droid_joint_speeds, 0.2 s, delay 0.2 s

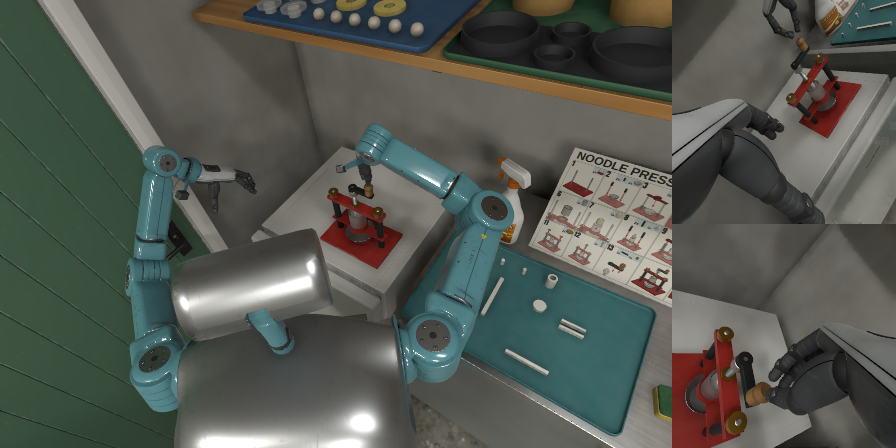R joints 96 37 -67 95 63 -89 47, 576 -175 257, 0 0 -100, 100 8 0, 6, tips 15 36 124, 24 57 125, 6 57 125. L joints 80 30 -31 81 78 -101 -21, 552 198 271, 0 0 -100, -50 86 0, 96, tips 15 12 123, 21 -106 124, 4 -106 125. Torso joints 342. Base. Camera -199 -162 986, 65 8 -76, -5 -99 -15

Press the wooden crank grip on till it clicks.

[0.09, 0.15, 0.12, 0.35, 0.15, -0.24, 0.15, 0.50, 0.000, -0.047, 0.000, 0.000, 0.043, 0.000, 0.000, 0.045, 0.000, 0.00, 0.00, 0.00, 0.00, 0.00, 0.00, 0.00, 0.00, 0.000, 0.000, 0.000, 0.000, 0.000, 0.000, 0.000, 0.000, 0.000, 0.000, 0.000, 0.000, 0.00]
